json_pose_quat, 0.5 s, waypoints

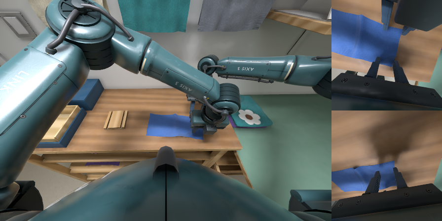R 440 -140 43, -21 4 -98, -3 -100 -3, 36. L 349 -136 44, 21 2 -98, -3 -100 -3, 36. Base. Head 0 48. Camera 108 0 427, 67 0 -74, 0 -100 0
{"right": {"position": [0.440, -0.140, 0.043], "rotation": [0.019, -0.994, 0.013, 0.106], "gripper": 0.036}, "left": {"position": [0.349, -0.136, 0.044], "rotation": [0.013, -0.994, 0.015, -0.105], "gripper": 0.036}, "base": [0.000, 0.000, 0.000], "head": [0.002, 0.838]}

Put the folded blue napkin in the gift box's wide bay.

{"right": {"position": [0.430, -0.152, 0.022], "rotation": [0.031, -0.994, 0.026, 0.105], "gripper": 0.033}, "left": {"position": [0.349, -0.149, 0.022], "rotation": [0.023, -0.994, 0.030, -0.105], "gripper": 0.033}}
